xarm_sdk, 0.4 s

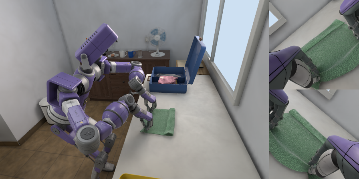R 489 -97 23, 0 0 -100, 99 15 0, 0, tips 15 37 125, 21 52 126, 2 50 125, -12 47 121. L 488 69 22, 1 0 -100, -99 13 -1, 0, tips 19 -43 123, 21 -56 126, 4 -49 123, -12 -48 122. Base. Camera 631 -801 690, -24 84 -49, 97 23 -7
right.set_servo_cartesian([489.0, -97.1, 23.0, -179.8, 0.1, 98.8])
right.set_gripper_position(0)
right.move_thumb(15.1, 36.8, 125.3)
right.move_index(21.4, 52.2, 126.2)
right.move_middle(1.9, 49.9, 125.1)
right.move_ring(-12.0, 46.7, 121.1)
left.set_servo_cartesian([488.3, 69.5, 21.6, -179.6, 0.2, -97.6])
left.set_gripper_position(0)
left.move_thumb(18.8, -42.8, 122.9)
left.move_index(21.4, -56.1, 125.9)
left.move_middle(3.6, -49.3, 122.9)
left.move_ring(-12.4, -48.5, 121.6)
base.move(0.0, 0.0, 0.0)

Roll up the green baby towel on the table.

right.set_servo_cartesian([495.3, -97.2, 55.8, -181.3, 0.3, 98.9])
right.move_thumb(20.0, 77.5, 103.7)
right.move_index(18.4, 26.8, 113.7)
right.move_middle(4.6, 39.7, 119.2)
right.move_ring(-12.0, 46.8, 121.2)
left.set_servo_cartesian([492.7, 70.0, 54.5, -178.8, 0.4, -97.0])
left.move_thumb(19.8, -73.6, 105.9)
left.move_index(19.4, -33.9, 115.5)
left.move_middle(4.4, -43.7, 119.9)
left.move_ring(-12.4, -48.1, 121.6)
base.move(-0.1, 0.0, 0.0)
